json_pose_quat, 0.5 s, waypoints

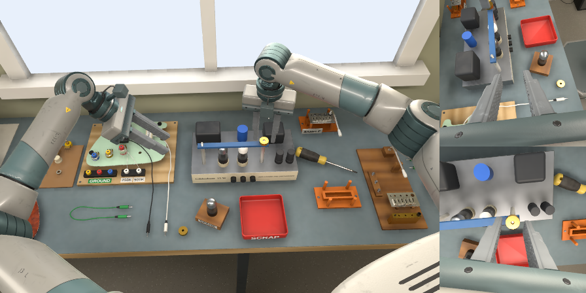R 674 55 185, 0 0 -100, -21 -98 0, 38. L 619 332 230, 1 -65 -76, -100 -2 0, 38. Base. Camera 39 163 957, 61 2 -79, 0 -100 -3
{"right": {"position": [0.674, 0.055, 0.185], "rotation": [0.001, 0.994, -0.108, -0.001], "gripper": 0.038}, "left": {"position": [0.619, 0.332, 0.230], "rotation": [0.240, 0.671, -0.657, 0.245], "gripper": 0.038}, "base": [0.000, 0.000, 0.000]}

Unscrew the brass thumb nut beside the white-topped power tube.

{"right": {"position": [0.674, 0.056, 0.165], "rotation": [0.001, 0.993, -0.118, -0.001]}}
